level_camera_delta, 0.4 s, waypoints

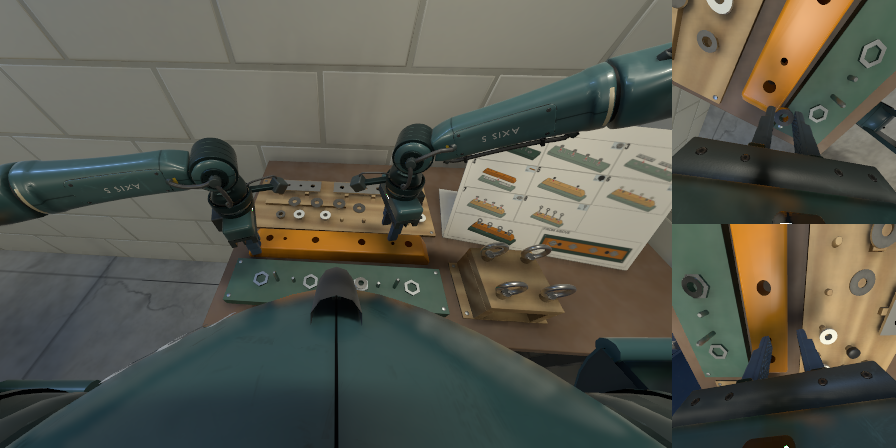R 125 417 314, 0 100 0, -16 0 99, 36. L -179 415 272, 0 100 0, 28 0 -96, 25. Base. Head 0 52. Camera 1332, 0 79 62, 100 0 0

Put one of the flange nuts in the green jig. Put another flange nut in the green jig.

R556510592500514499500 L510508457500487500491 B500500500 E501500
